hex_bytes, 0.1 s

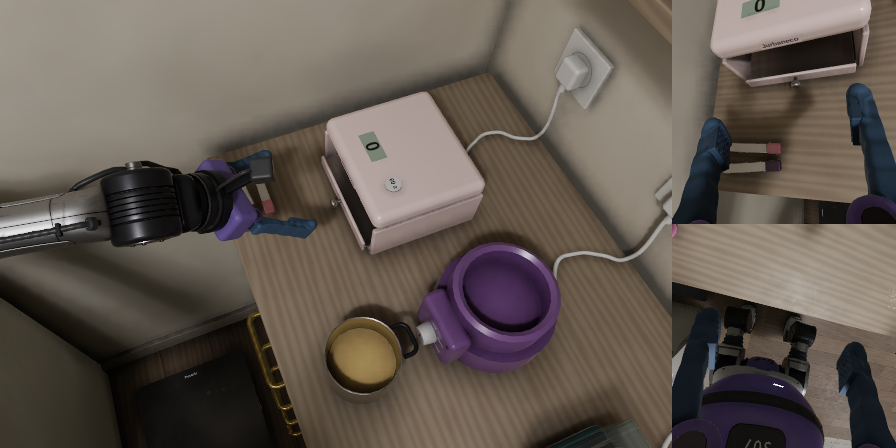R 143 495 -217, 0 100 0, 38 0 -93, 100. L -64 584 371, 59 64 49, 54 15 -83, 100. Camera 698, 1 87 49, 100 -1 0

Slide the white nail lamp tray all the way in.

800801800800800800000801801801800800800000
